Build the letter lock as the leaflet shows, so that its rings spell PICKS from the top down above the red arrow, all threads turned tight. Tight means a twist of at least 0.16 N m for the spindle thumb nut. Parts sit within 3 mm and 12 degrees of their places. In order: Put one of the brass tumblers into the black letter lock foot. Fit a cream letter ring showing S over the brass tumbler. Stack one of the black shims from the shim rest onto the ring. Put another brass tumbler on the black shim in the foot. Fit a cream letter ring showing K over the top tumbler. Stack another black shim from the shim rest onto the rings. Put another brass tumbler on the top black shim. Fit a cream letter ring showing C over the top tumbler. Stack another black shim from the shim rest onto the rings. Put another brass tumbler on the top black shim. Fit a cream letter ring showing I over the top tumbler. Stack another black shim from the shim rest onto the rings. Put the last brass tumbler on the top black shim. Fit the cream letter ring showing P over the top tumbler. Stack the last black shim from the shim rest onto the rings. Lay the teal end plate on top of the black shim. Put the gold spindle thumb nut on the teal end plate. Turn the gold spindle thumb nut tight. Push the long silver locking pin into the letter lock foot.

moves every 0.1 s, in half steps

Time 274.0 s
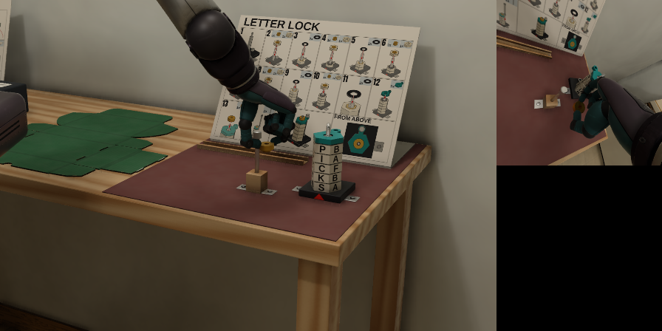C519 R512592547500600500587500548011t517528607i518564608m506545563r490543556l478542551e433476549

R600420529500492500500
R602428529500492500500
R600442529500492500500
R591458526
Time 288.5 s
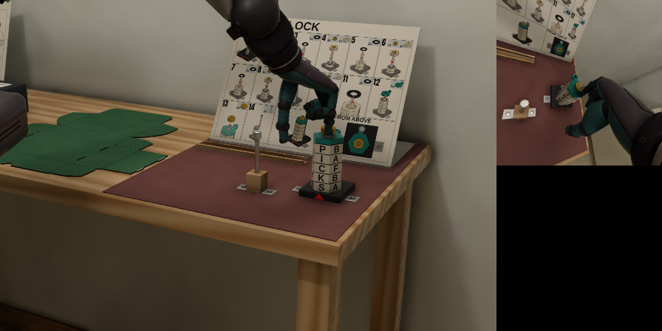C519 R526585543501600500585499552050t515502624i512590625m506544574r490540566l478539560e437480548

R491502539i505497501
R503502535i504502500
R513500528i502506500
R513498528i501509500
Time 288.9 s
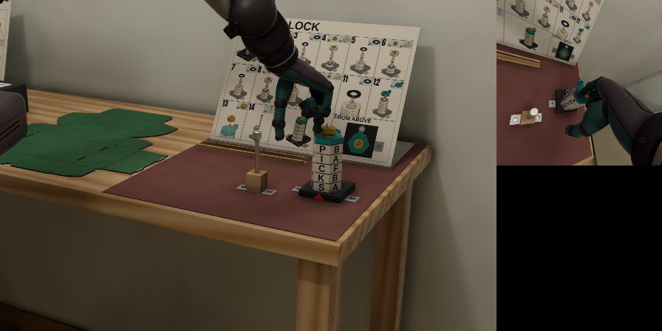C519 R525586549500600500584500554047t515502624i517582626m506544574r490540566l478539560e437480550

R515496531i499511500
R524492528i499510499
R535490521i498505499
R550488509i498501499
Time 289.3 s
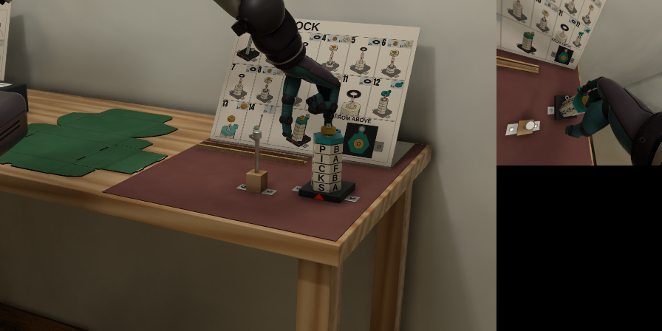C519 R529585553500600500584500554053t515502624i517594626m506544574r490540566l478539560e438482553

R559488500i498499500e532538511
R546492495
Ri500499500
R509496499
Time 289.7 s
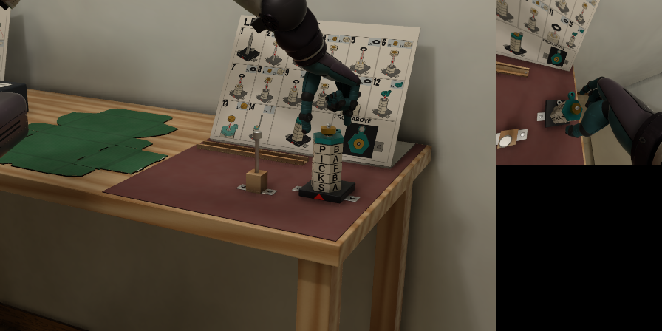C519 R537584553500600500584500554052t515502624i515593625m506544574r490540566l478539560e442487554

hold
hold
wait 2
Rt500498500i501502500m500499504
Rt500494500i504507500m499505523
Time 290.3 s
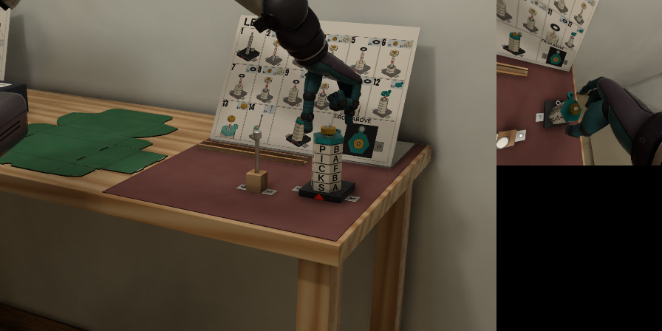C519 R537584553500600500584500554052t515501624i515593625m506544575r490540566l478539560e442487554

Rt500490499i506508500m498528544
Rt501489498i506509499m497552543
Ri505507499m500554525
Rm503532506
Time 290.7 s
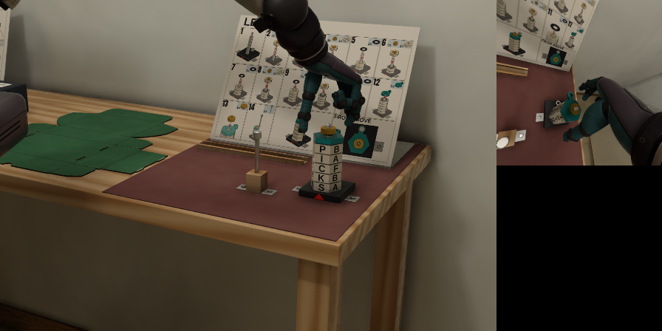C519 R537584553500600500584500554093t515489623i522604625m504591625r490540566l478539560e442487554

Rt500498500m503516500
hold
R498498499500498500500t500509502i500496501m500494500
R498498499500488500500t500518502i500488501m500488500
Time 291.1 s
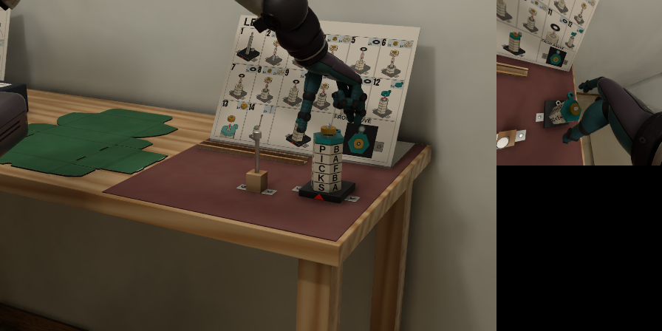C519 R537584553500600500584500554096t515489623i524605625m506604625r490540566l478539560e442487554

R498498499500476500500i500487501m500488500
R498498499500460500500t500511500i500489500m500488500
R498498499500444500500t500510500i500489500m500488500
R499498497500434500500t500513500i500489500m500488500
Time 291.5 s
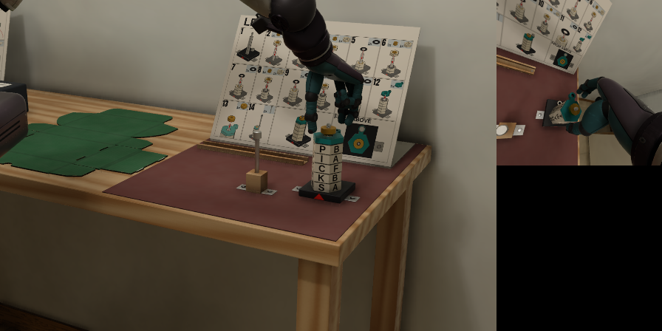C519 R537584553500600500573500568065t515508625i524588626m506587625r490540566l478539560e445488550

R498498499500430500500t500512500i500489500m500488500
R497500497500430500500t500510500i500489500m500488500
R496498499502428501500t500508500i500488500m500490500
R496498499502428501500t500507498i500495499m500496499l501500499
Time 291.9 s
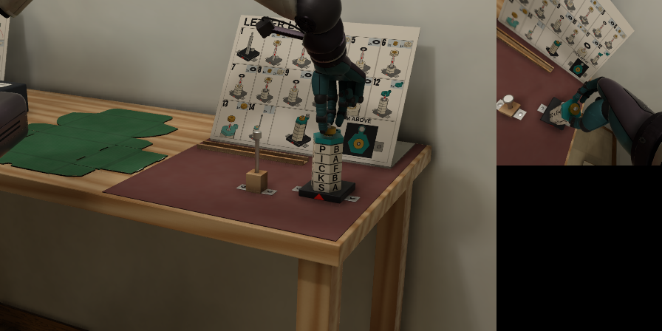C519 R537584553500600500542500591036t515521625i524573626m506572625r490540566l478539560e451494544

R498498499502428501500t500502500i500496500m500497500l501500500
R498500499500428500500t501509498i499494499m500495499r500500499l500501499
R497500497500428500500t502521494i499487497m500489497r500500497l500501498
R496500499500428500500t500504499i500497499m500498499r501500500l500501500
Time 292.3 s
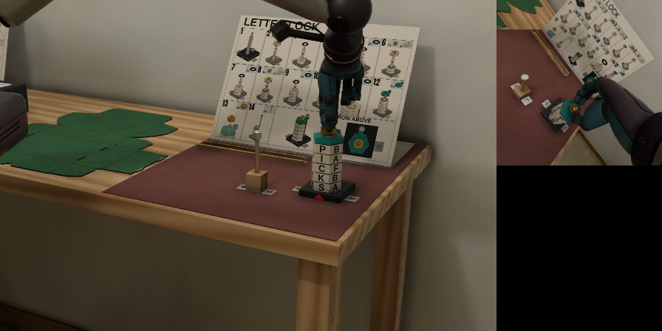C519 R537583553500600500504500600017t516533622i523564624m506565624r490540565l479539558e457504539

R496500499500430500500t499491502i501505501m500504501r500500501l500500501
R497498501500438500500t498486503m500506502r500500502
R496500499500448500500
R496500499499466502500t500498501
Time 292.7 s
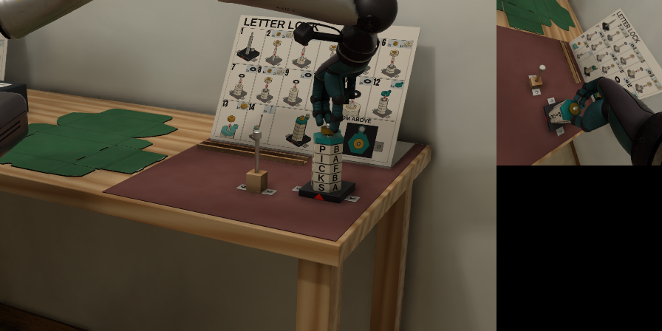C519 R537583553501600500469500595031t515523625i524569625m506568625r490540566l478539559e463516535

R496502499t500501500
R498504499
R498506499500498500500
R498506499
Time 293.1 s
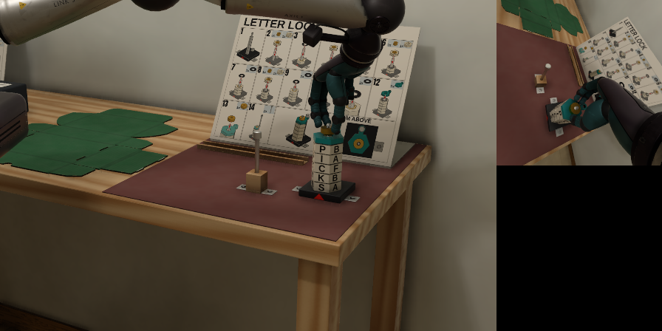C519 R537584553500600500461500592030t515524625i524569625m506568625r490540566l478539559e464522534

R497506501t500501500
R497506501
hold
hold
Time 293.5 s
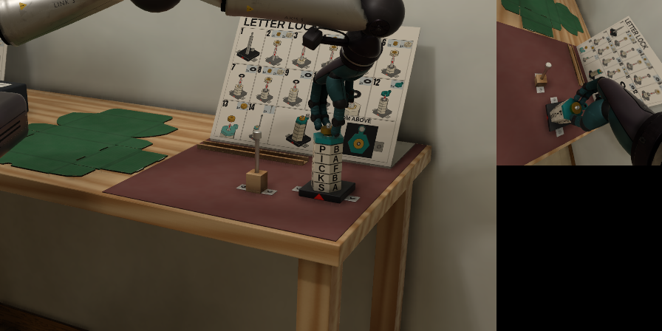C519 R537585553500600500461500592029t515525625i524569625m506568625r490540566l478539559e465522534

Rt500505500i500496500m500496500
Rt500506500
Ri500495500m500496500
Rt500500499i500495500m500496500
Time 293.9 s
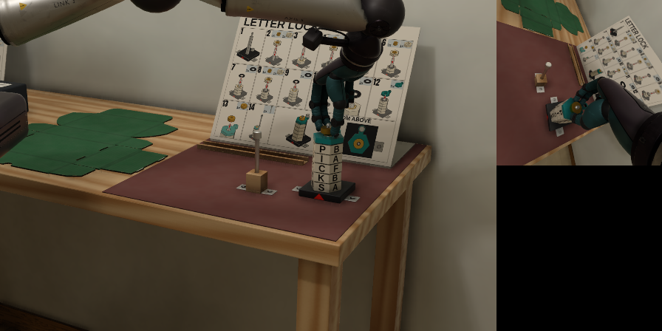C519 R537585553500600500461500592022t515528625i524565625m506565625r490540566l478539559e465522534

Ri500498500m500498500
Rt501517495i499494498m500495497r500500499l501500499
Rt504533488i498488495m499488494r500500497l501500497
Rt506544479i497481492m499482491
Rr500500497l500500497
